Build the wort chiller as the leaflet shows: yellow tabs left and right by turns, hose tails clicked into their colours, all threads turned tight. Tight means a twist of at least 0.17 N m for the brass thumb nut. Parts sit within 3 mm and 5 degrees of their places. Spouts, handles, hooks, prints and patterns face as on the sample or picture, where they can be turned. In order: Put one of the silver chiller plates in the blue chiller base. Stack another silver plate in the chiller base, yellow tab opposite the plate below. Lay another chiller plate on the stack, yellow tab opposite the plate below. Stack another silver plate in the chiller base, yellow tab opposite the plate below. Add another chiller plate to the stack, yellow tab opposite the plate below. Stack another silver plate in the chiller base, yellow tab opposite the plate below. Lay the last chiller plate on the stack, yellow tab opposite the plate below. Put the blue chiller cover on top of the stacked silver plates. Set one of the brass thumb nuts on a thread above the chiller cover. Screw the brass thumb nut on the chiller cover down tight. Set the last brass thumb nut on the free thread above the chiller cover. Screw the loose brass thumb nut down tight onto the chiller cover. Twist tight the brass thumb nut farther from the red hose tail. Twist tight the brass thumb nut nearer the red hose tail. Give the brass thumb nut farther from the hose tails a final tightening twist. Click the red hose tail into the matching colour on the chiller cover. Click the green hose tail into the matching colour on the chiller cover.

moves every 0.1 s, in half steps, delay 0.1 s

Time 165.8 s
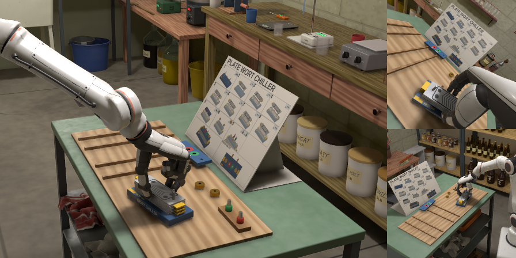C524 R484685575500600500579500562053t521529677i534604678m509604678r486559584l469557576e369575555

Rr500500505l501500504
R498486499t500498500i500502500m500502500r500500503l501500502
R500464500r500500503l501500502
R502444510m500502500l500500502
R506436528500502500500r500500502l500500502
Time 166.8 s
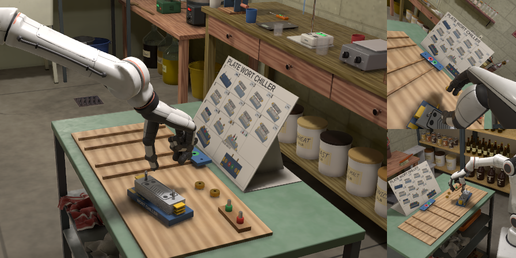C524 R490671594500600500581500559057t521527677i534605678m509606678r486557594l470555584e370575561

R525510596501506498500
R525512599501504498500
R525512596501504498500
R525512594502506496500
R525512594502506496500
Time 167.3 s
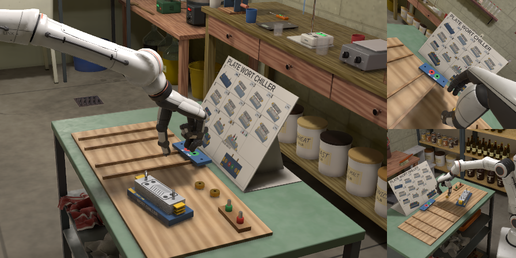C524 R498674623499600499584501554057t521527677i534605678m509606678r486557594l470555584e380580571

R522514592501504498500
R523512591501504498500
R521514581502504496500
R519516568502504496500
R513522549
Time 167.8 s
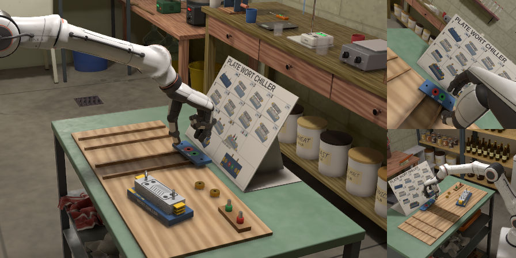C524 R504678646499600499586501551057t521527677i534605678m509606678r486557594l470555584e389589582

R507526531501502498500
R504526513
R500520504
R498512499
hold
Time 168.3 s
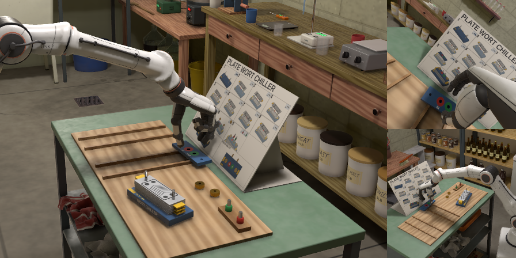C524 R506684651500600500587500550057t521527677i534605678m509606678r486557594l470555584e391592585

hold
hold
hold
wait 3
R498512499
R498526499
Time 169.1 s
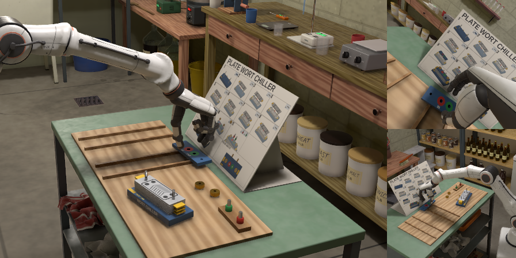C524 R506687651500600500587500550057t521527677i534605678m509606678r486557594l470555584e391593585

R498532499
R498526499
R498518499
R498512499
hold
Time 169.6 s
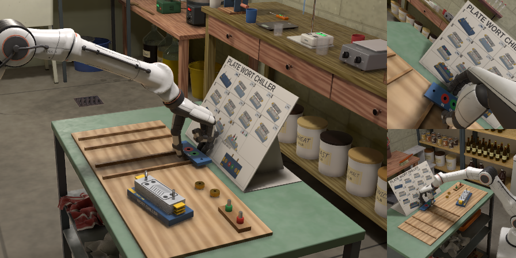C524 R506693651500600500587500550057t521527677i534605678m509606678r486557594l470555584e393594586

R498500499
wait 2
Rt500505500i500494500m500495500
hold
Rt500505500i500494500m500495500
Rt500499500i500499500m500495500
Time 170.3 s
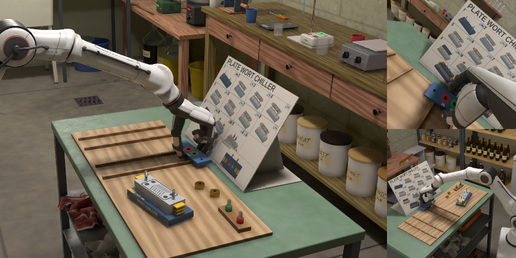C524 R506693651500600500587500550049t521531677i534601678m509601678r486557594l470555584e393594586

Rt501508499i499496499m500497499r500500499l500500499
Rt501517497i499491498m500494498r500500496l501501496
Rt502525494i499488497m500491496
Rr500500496l501501496
Rt502524494i498487497m499489496r500500496l501501496
Rr500500496
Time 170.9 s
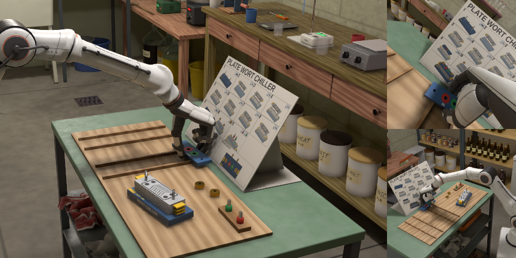C524 R506693651500600500587500550045t521533676i534600678m509600677r486557589l470556580e393594586

Rr500501496l500501497
Rm500489497r500501496l500501497
hold
Rr500501496l500501497
hold
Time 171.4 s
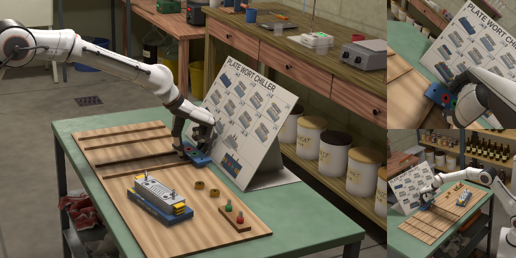C524 R506693651500600500587500550045t521533676i533600678m509600678r486558583l470558574e393594586

R499496497
Rr499502498l500501499
hold
hold
R497474494t503531492i499483496m499485495r500502499
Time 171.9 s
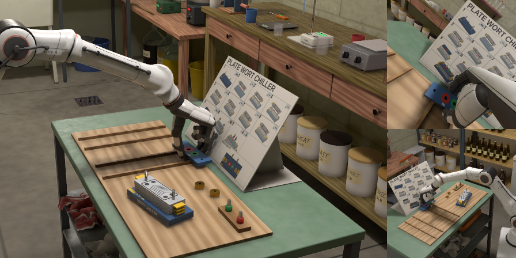C524 R506693651500600500587500550045t521533676i533600678m509600678r486560580l469560572e393594586

R494452486t503533491i498482496m499484495
R488442458500498500500
R478446430500496500500
R474454412502494501500
R471460404502494501500
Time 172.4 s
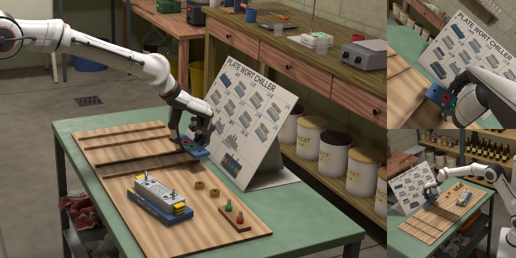C524 R502680637501600500585499552045t521533676i533599678m509599678r486561579l469560572e385585577

R470464401499494502500
R470464401499494502500
R470466401
R469468398499496502500
R469476398498494504500
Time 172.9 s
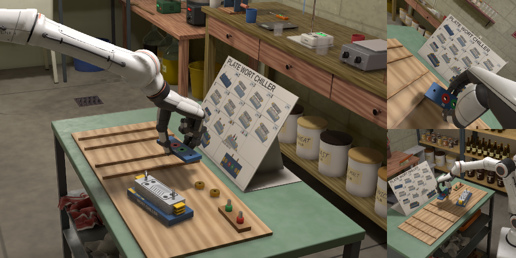C524 R494672610502600501583498556045t521533676i533599678m509599678r486561579l469560572e373576565

R468484396498494504500
R468488400501494503500
R469490403501494503500
R474494415499496502500
R477500427499496502500
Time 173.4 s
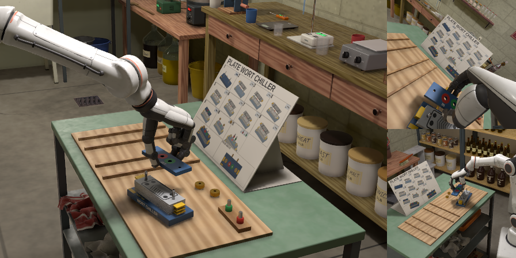C524 R486669582501600501579498561045t521533676i533599678m509599678r486561579l469560572e365573558

R483508446
R488518462498498504500
R494520481
R497516494
R497508501
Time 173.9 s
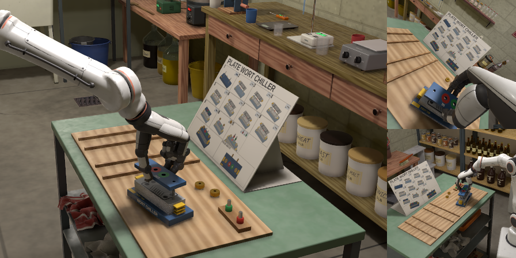C524 R484673575500600501578500562045t521533676i533599678m509599678r486561579l469560572e365573556

hold
hold
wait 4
R500500500
R499504502
R499506502
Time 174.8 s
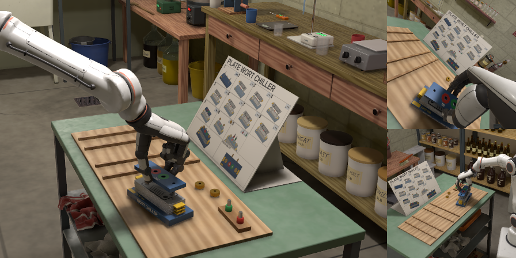C524 R484674575500600500579500562045t521533676i533599678m509599678r486561579l469560572e366573556

R498506499
R498506499
R498506499
R497506501
R498506499
